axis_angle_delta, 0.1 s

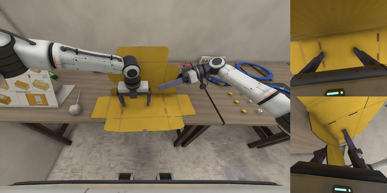R 535 -84 889, 0 90 -44, -88 21 42, 80. L 479 53 796, 12 1 -99, 4 -100 0, 127. Base. Head 0 49. Camera 146 0 1241, 66 0 -75, 0 -100 0

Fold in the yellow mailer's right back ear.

right position: -1.1 -0.8 -1.7; rotation: -0.42 -0.72 0.56 8.4; gripper: 8.0
left position: -0.1 0.2 -1.5; rotation: 0.99 0.13 -0.06 1.0; gripper: 12.8
base: 0.0 0.0 0.0
